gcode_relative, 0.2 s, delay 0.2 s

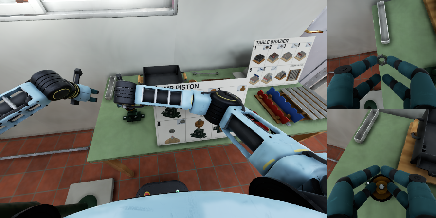R 522 132 952, 61 23 -76, 35 -94 0, 0, tips 19 -10 128, 19 6 126, -19 17 131, -19 -17 131. L 543 306 968, 58 8 -81, -12 -98 -18, 13, tips 19 15 130, 19 -14 130, -19 -9 129, -19 9 129. Base. Camera 126 -7 1374, 60 -6 -80, -10 -99 0

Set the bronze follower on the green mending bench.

T1 G91 G1 X-5.8 Y1.4 Z18.1
T2 G91 G1 X0.0 Y0.0 Z0.0 A0.0 B0.0 C0.0 S0.0
